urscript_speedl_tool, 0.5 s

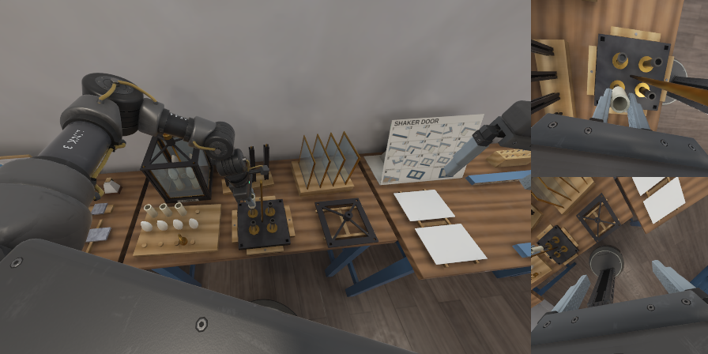R 392 267 215, 0 100 0, 97 0 -25, 110. L -52 631 387, 24 97 0, -1 0 -100, 27. Base. Head 14 52. Camera 773, 0 79 62, 100 0 0

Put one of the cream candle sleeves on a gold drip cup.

speedl(in_tool([0.000, 0.000, 0.000, 0.00, 0.00, 0.00]), a=5) # right
rq_move(0) # right
speedl(in_tool([-0.017, -0.001, 0.067, 0.00, 0.00, 0.00]), a=5) # left
rq_move(197) # left
set_base([0.000, 0.000, 0.000])
set_head([0.00, 0.00])
